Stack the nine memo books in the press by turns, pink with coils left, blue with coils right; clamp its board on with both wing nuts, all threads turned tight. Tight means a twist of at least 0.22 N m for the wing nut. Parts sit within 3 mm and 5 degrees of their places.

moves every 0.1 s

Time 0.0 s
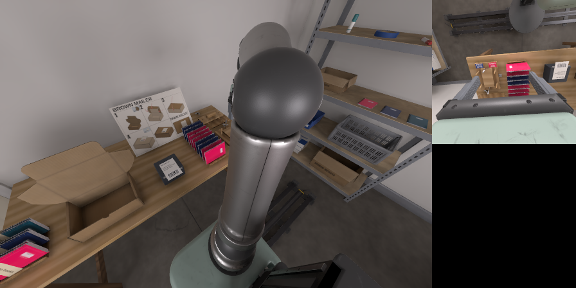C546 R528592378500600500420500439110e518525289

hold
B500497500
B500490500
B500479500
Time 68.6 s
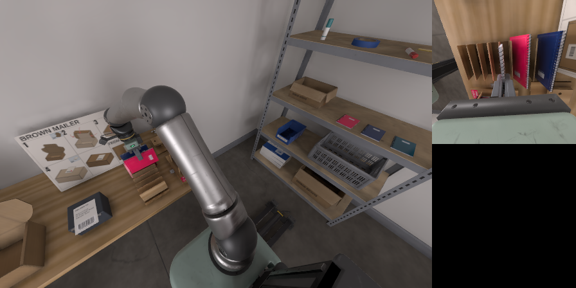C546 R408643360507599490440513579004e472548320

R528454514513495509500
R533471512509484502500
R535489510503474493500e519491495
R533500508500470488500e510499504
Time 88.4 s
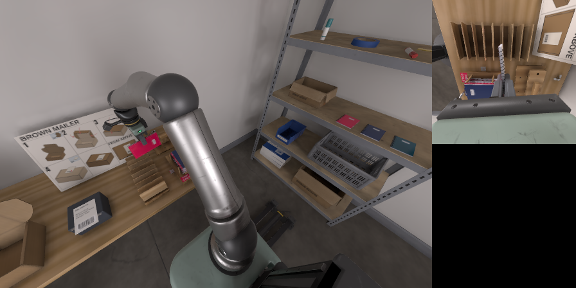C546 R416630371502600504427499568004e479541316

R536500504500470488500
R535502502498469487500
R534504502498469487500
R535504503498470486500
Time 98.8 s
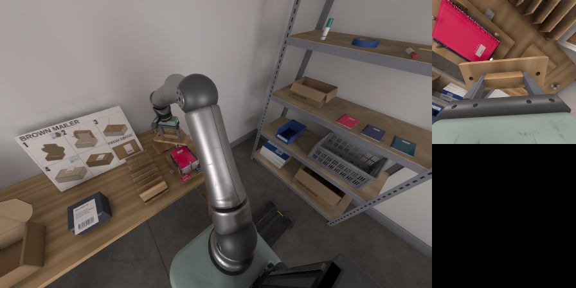C546 R440643395501600505403499523079e490547330

R521499472500525500500
R521501472500525500500
R522501472500525500500
R521501473499524499500
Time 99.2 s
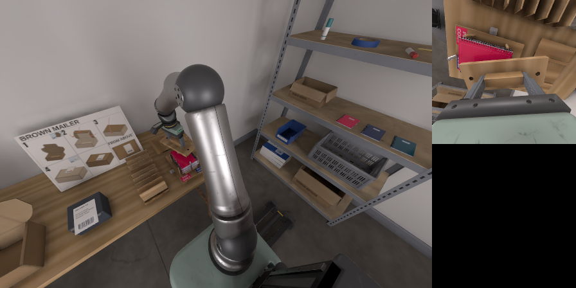C546 R449643383502600505418499558079e493538319

R519501474499522499500
R517501477500520500500
R513500483500515500500
R509500489500510500500
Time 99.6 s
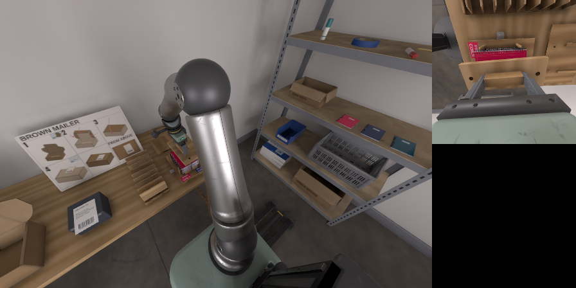C546 R456644374504600504437500578079e495534311

R504500495500505500500
hold
hold
hold
hold
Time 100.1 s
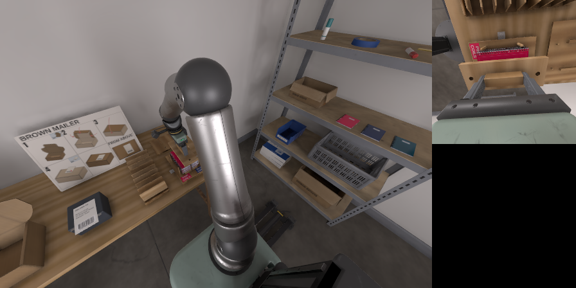C546 R456644373504600503439500579079e495533310

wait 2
R500502500
R500505499e501502505
R500506499
R501505500
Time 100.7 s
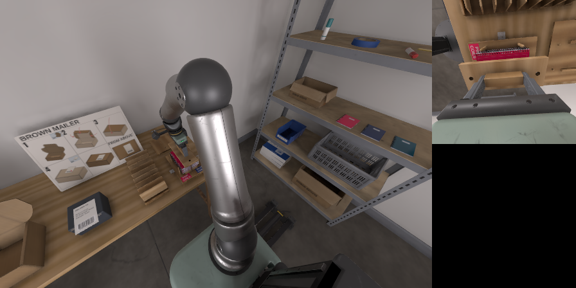C546 R456646373504600503439500579079e496534311

hold
R500500500
hold
hold
R499506500
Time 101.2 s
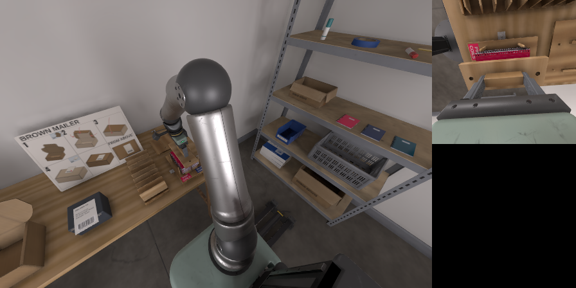C546 R456647373504600503439500579079e495534311

R499512500
R499513500
R499510500
R500507500
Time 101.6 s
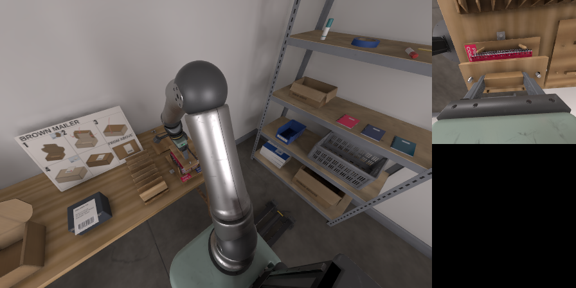C546 R456652373504600504439500579079e494536314

hold
R502503500500500500500
R503502499
hold
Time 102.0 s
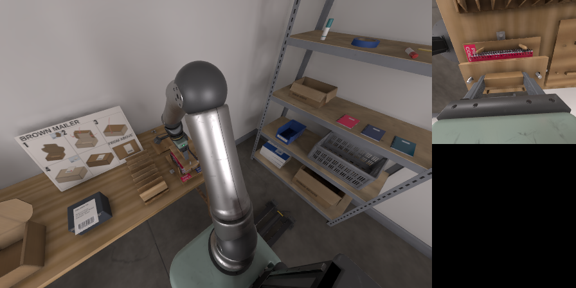C546 R456652373503600504439499579079e494536314

R501501500
R499501501
R499501501500500500519
hold
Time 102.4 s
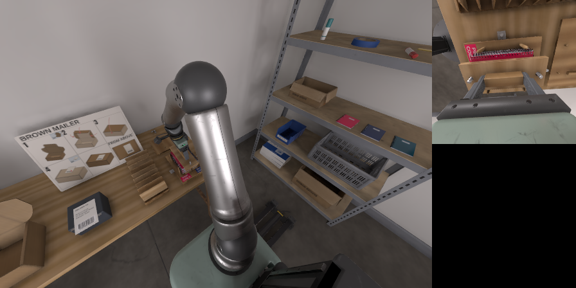C546 R457653373504600503439500579084e494536315

R499501500
hold
hold
hold
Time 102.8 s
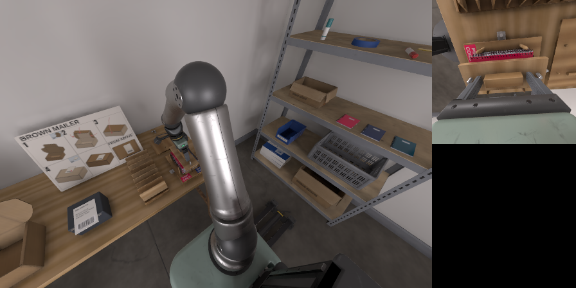C546 R456653373504600503439500579098e493536315

R499484500500498500500
R498470501502494500500
R495471506506483501500
R491480512509473502460
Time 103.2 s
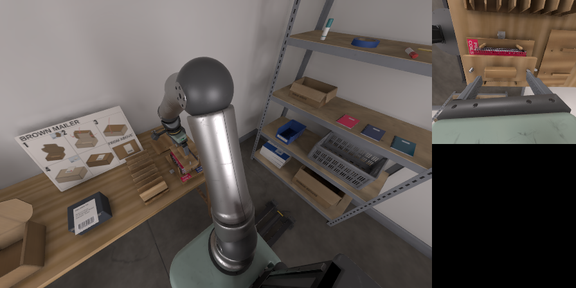C546 R455642375502600510426495567093e496533309

R485486521510468502460
R478490528511467502460
R470496537511467502461
R464501543511468502500
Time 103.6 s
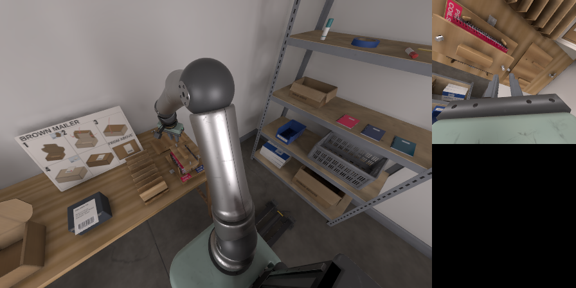C546 R443639389490597524403485520019e497534312

R461506548510471501500e494522538
R459509549509474501500
R459511550508477502500
R459514549507479502500
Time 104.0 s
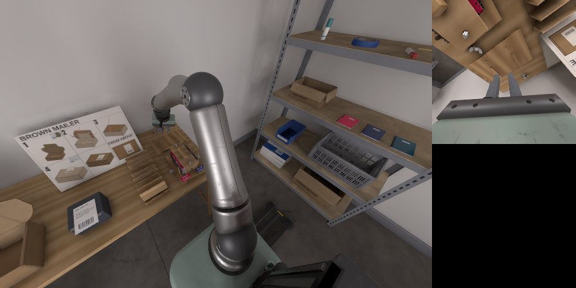C546 R425643411478593530403483480019e493546330

R460516548508478502500
R460518547509475502500
R462520545510472502500
R464523541511469503500
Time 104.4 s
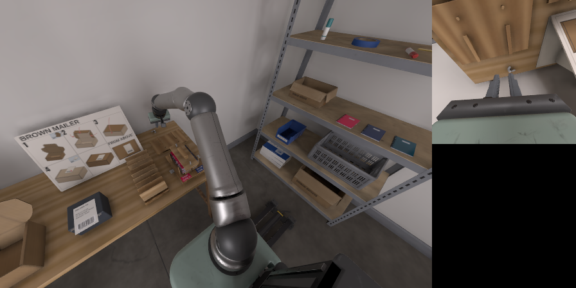C546 R408651431463588530420487441019e489567348

R471524532511467503500
R477524524511467502500
R484523516511469502500
R487524509509473503500
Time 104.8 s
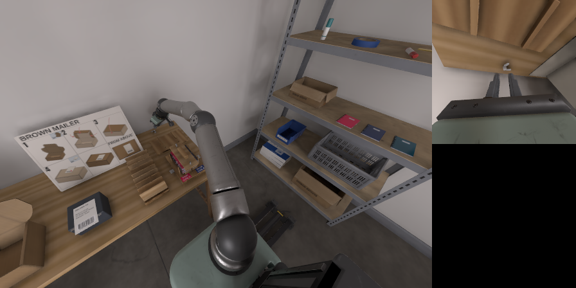C546 R399661440448582522457497410019e488592360

R489522506506483502500
R489519504
R492511501501499500500
hold
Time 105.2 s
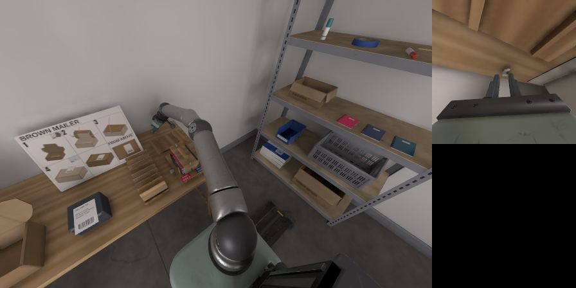C546 R395668441445581519467500406019e485603362

hold
R500500500
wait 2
R496506501
R492511503
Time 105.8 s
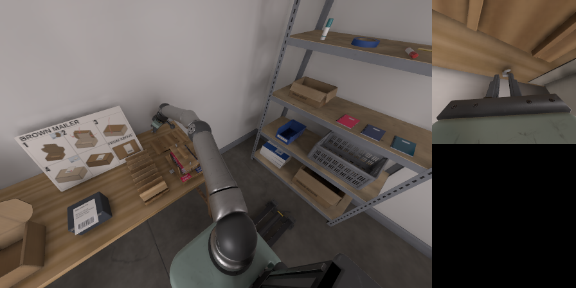C546 R394670442445581519467500406019e484604362

R491512503500501500500
R494509501
R497505501
R498502501500500500481
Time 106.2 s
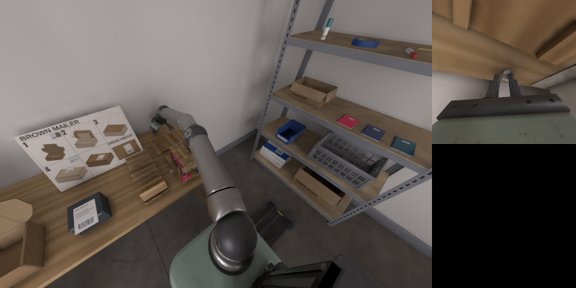C546 R392673443445581520466500406017e480609361

hold
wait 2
R500500500
R504491498
R510481494498500501500
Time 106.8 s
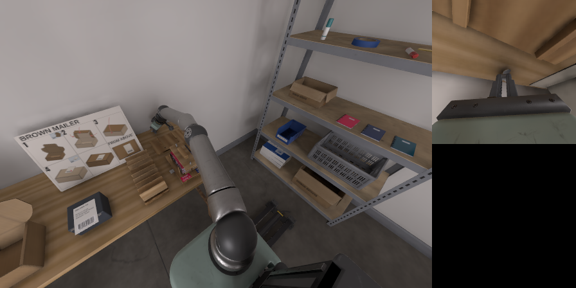C546 R392671442445581520466500406009e481608361

R521474483491500503500
R529474472483500505500e546473508
R535474465478499507500
R537475461476499508500
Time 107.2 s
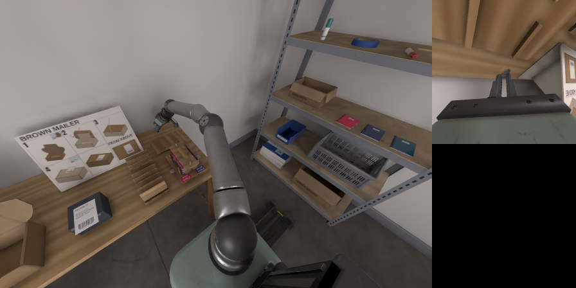C546 R404660431439579503466478408009e499596364

R538475459474499508500
R539475458474499508500
R540478458473499509500
R541479458473499509500
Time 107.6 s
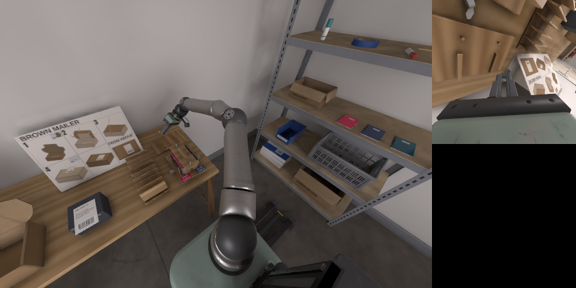C546 R421650413430567474472441424009e522591364

R542482458473499509500
R542485458472498509500e549513493
R543487458472498509500e550518491
R543489459472499509500
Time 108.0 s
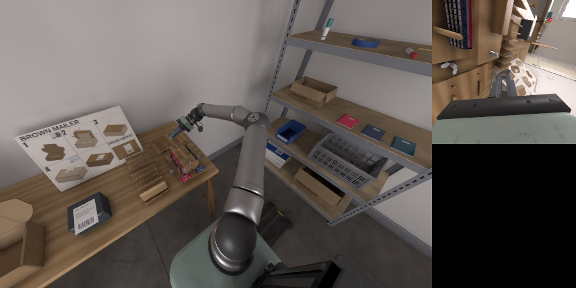C546 R437644397424545453480416450009e544594360

R543491460473499509500
R540495463475499509500
R532499469479499507500
R522504478485499505500
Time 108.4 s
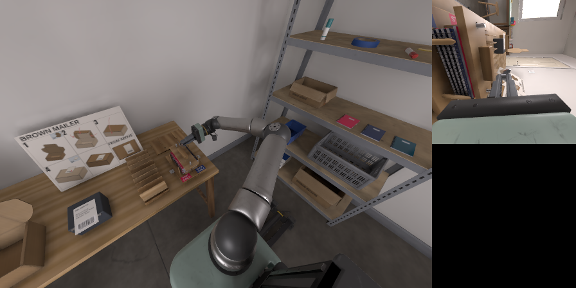C546 R456641379420512441493401489009e562602354

R510512487491499503500
R502515494
R499511497
R498506498
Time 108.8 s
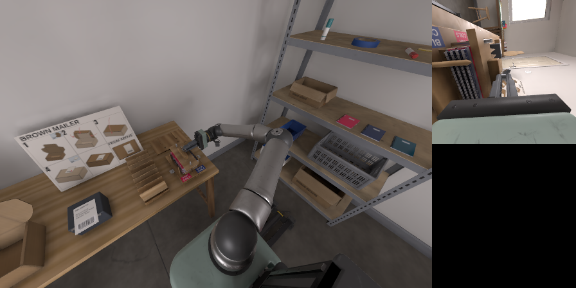C546 R459646375421505439496400497009e565607353

hold
R499500500500500500510
R500500500500500500509
hold
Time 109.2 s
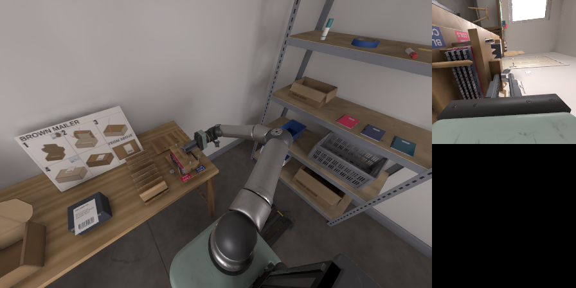C546 R459647375421505439496400497018e565607353

hold
R501500501500500500512
R505499504501500498500
R509498507503501495500
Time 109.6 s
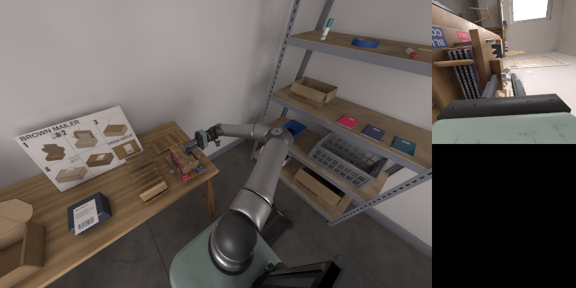C546 R460646376421507440494400496030e565606353

R507496506507501490500e500475495
R502494502511501484500e496459492
R499493500515501479500
R500492499517501475500
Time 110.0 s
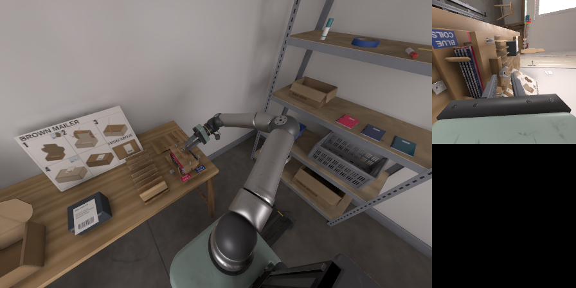C546 R461644377426539445468408478030e563589349

R499493499518502473500
R498495499519502473500
R498496498519501472500
R497496498519501472500
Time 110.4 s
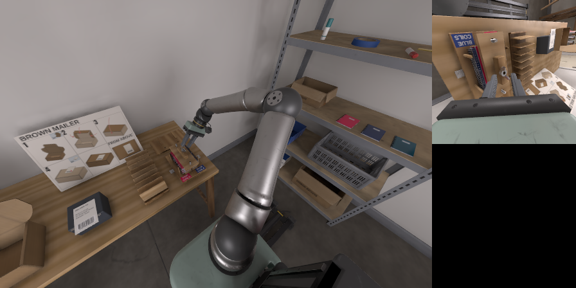C546 R460641376451579464434439457030e548559339

R496498497519502473500e451452471
R496499497518502473500e450461471
R496499496517501475500
R495499496515501478500
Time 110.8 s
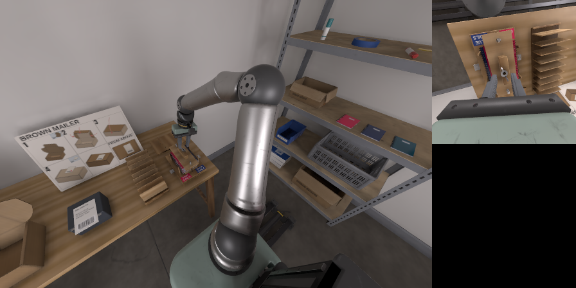C546 R459641375485598490417482447030e526541326

R497499498512501483500
R497499499508501489500
R499499499504500494500
hold
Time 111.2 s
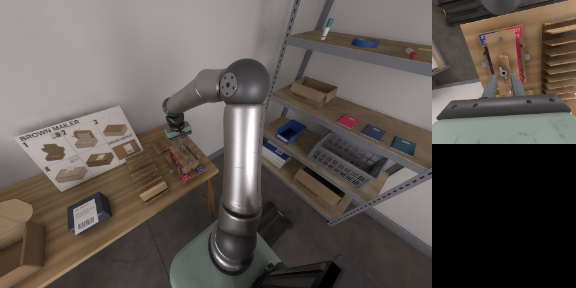C546 R458640374500600500415500447030e515537321

hold
hold
hold
R500508500500502500500
R501515500500504500500
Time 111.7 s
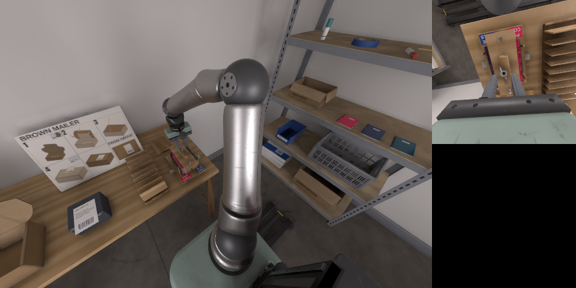C546 R458642374500600500414500448030e515537322

R501516499500503500500
R500512499500502500500
R500507500
R500503500500501500500
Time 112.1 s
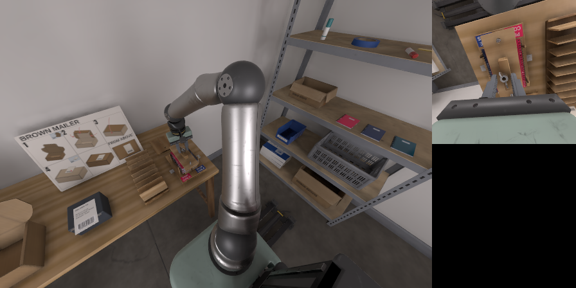C546 R458647374500600500413500451030e514538324

R500501500
hold
hold
R500500500500500500470
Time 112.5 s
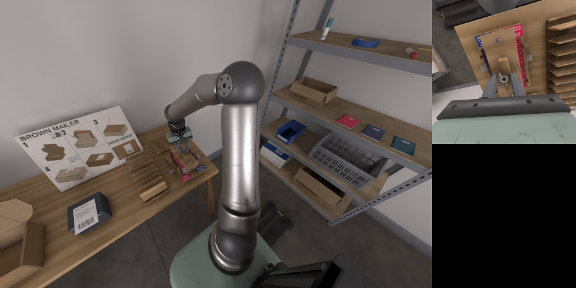C546 R458647374500600500412500452025e514539324

hold
hold
hold
R499499501
R494494507
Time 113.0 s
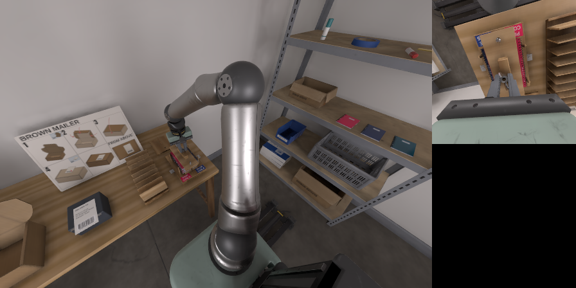C546 R457647374500600500412500452016e514539324

R488491514
R479493524
R472497532e487522529
R475500528
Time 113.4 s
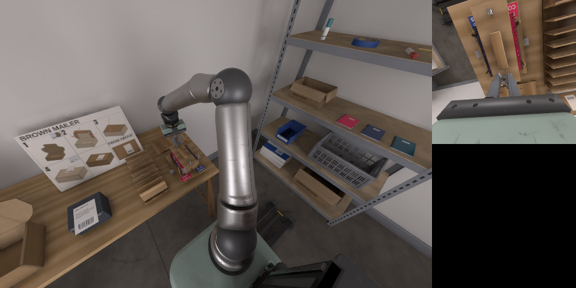C546 R449644384500600500412500452016e510544332

R483500519
R491499509
hold
R500500500
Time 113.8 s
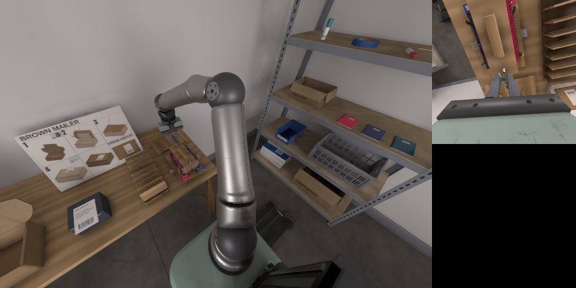C546 R444644389500600500412500452016e507548336

hold
hold
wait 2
R500505500494500497500
R501509500487500493500
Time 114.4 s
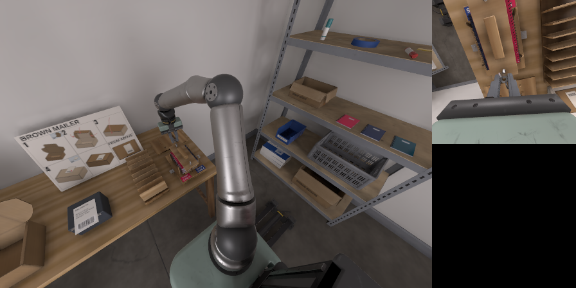C546 R444646389503600494412500452016e506550338

R500512501485500492500
R500510500487500493500
R500507500492500496500
R500505500
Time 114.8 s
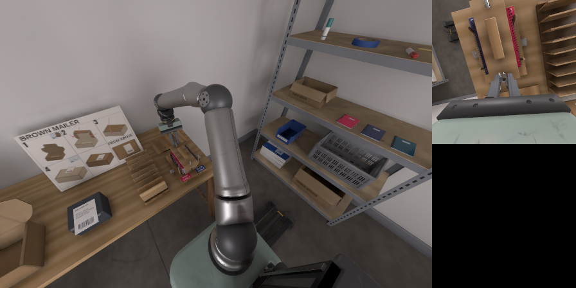C546 R444650389512597478412499452016e501560346

R501502498
R502502497501500500500
R502502497506500503500
R501502499512500506500
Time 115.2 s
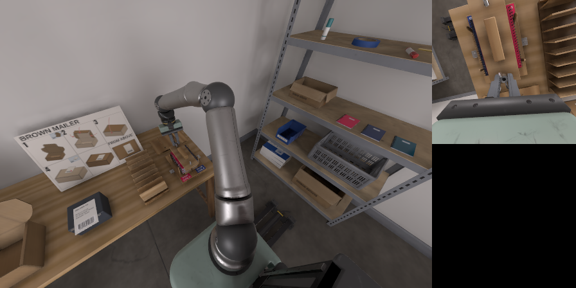C546 R445650389508598484412500452016e502558345

R500501500514500508500
R500502500513500507500
R500501500508500504500
hold
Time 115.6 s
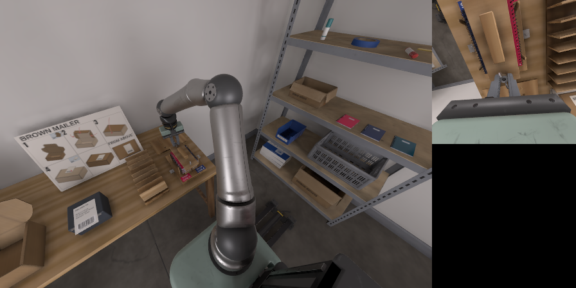C546 R445651389500600500412500452016e506550338

hold
hold
R500502500
R500504500500500500531
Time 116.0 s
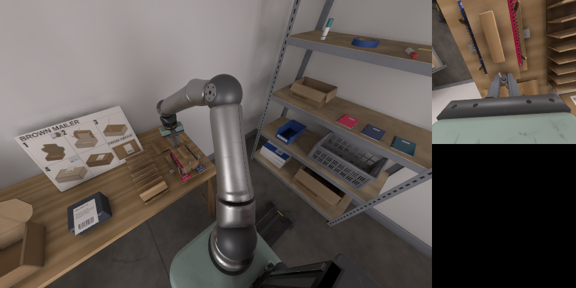C546 R445652389500600499412500452016e506550338

R500503500
hold
hold
R500499502e503502503
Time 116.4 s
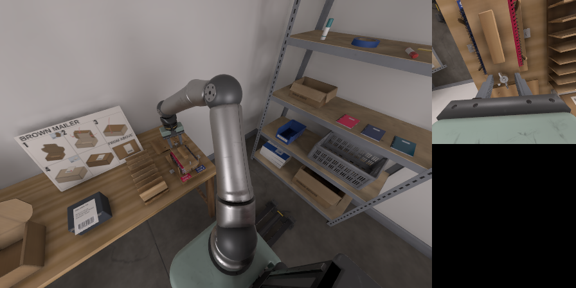C546 R445652389500600500412500452047e506550338

R501496511
R504493520
R510495522
R517498518
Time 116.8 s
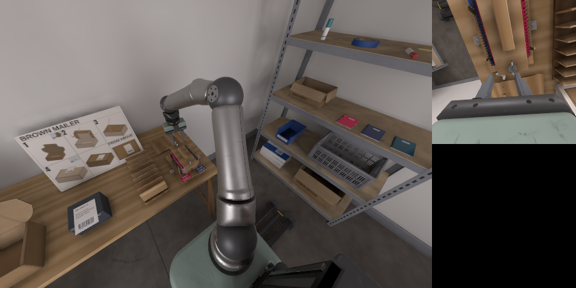C546 R448650396500600499412500452047e507553341

R523500504
R526501488
R517500476501500500500
R503500471
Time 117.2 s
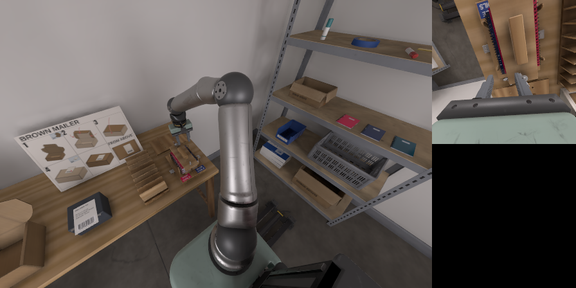C546 R455650392500600500412500452046e512548337

R487500479
R476500493e489506506
R475500511
R481500525
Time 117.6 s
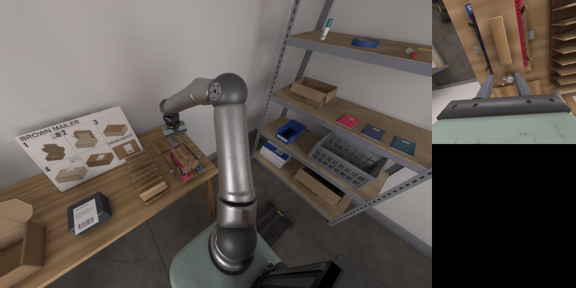C546 R448650389500600500412500452046e509549338

R496501529
R513501522
R524500505
R526500489
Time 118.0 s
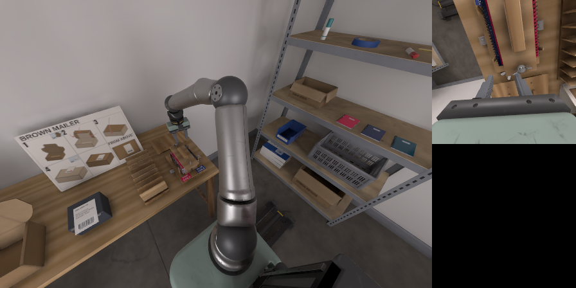C546 R453650396500600500412500452047e510552340

R517500475
R503500470
R487500479
R476500494e490506506
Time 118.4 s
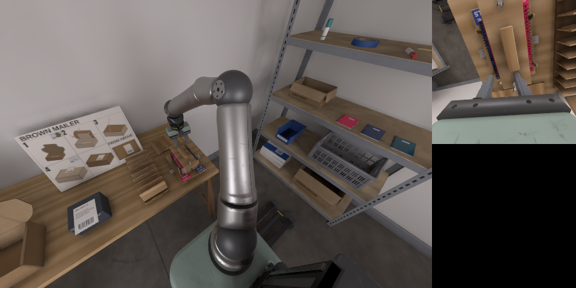C546 R452650387500600501412500452046e511546335

R475501511
R482500524
R496500529
R512501523
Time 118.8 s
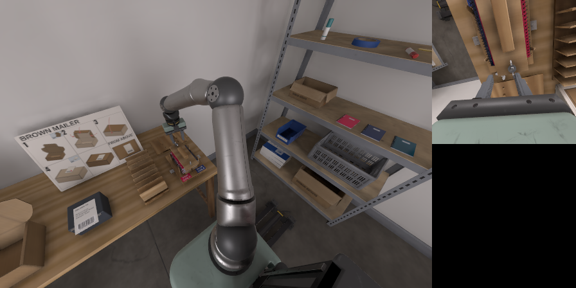C546 R447651396500600500412500452047e507553341

R523500506
R526500490
R518500476
R504501470
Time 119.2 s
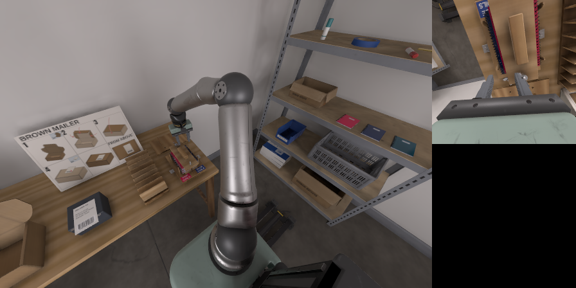C546 R455651391500600500412500452046e512548337

R488500478
R477500493
R475500510e488514515
R480500523
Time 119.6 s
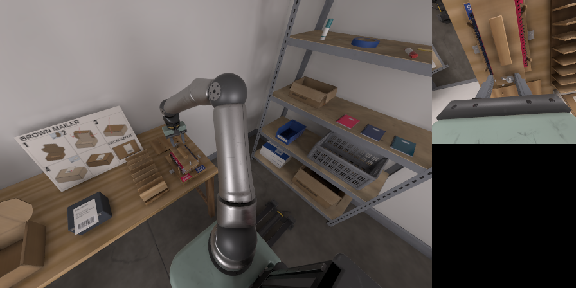C546 R447651391500600500412500452047e509549338

R496501529
R512501523
R523500506
R526500490
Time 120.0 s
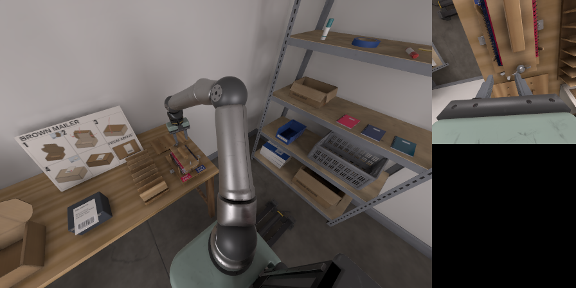C546 R452651396500600500412500452047e510552341

R518500476
R505500470
R489500479
R478500493
